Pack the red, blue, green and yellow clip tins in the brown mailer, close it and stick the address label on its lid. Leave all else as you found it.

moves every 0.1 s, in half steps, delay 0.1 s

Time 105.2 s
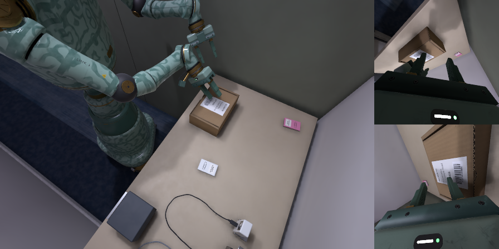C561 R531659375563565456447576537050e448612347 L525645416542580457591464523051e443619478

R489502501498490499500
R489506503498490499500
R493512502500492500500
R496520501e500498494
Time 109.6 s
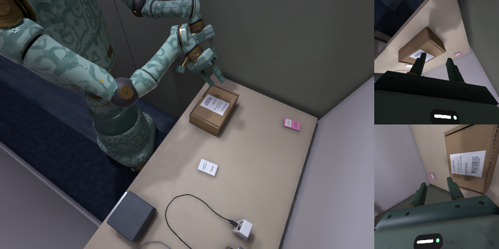C561 R530637375566564460445577533050e450609339 L525645416542580457591464523051e443619478

hold
hold
hold
hold
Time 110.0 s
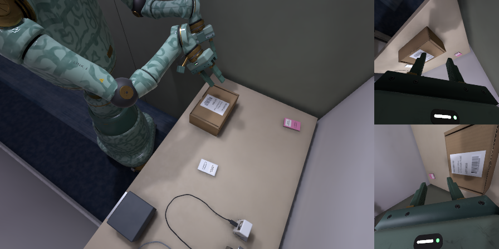C561 R530637375566564460445577533050e450609339 L525645416542580457591464523051e443619478

done
